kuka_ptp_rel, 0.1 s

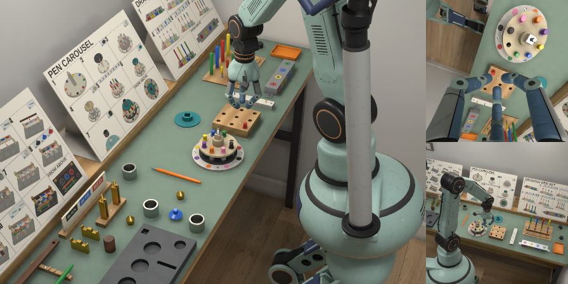R joints 36 5 130 9 37 -27, 265 -198 143, 0 1 -100, 96 -27 0, 20, tips 0 -18 146, 15 8 146, -15 9 147. Torso joints 248. Base. Camera -34 1311 1187, 20 -77 -61, -97 -25 0

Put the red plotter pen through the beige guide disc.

PTP_REL {A1 0.43, A2 2.48, A3 0.24, A4 0.39, A5 -2.86, A6 -2.31}
GRIP(19.9)
